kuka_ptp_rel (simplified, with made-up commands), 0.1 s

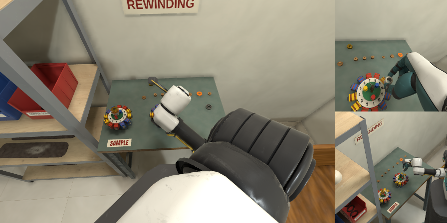R joints -14 19 134 -18 -98 88, 329 -368 986, 33 6 -94, 19 -98 0, 6, tips 15 31 124, 16 60 125, 6 44 65, -10 41 58, -21 41 52. Torso joints 436. Base. Head -45 55. Camera 41 -55 1528, 40 -40 -82, -71 -71 0

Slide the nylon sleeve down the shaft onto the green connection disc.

PTP_REL {A1 0.94, A2 -2.09, A3 -1.42, A4 -1.03, A5 2.23, A6 -2.76}
GRIP(0.0)
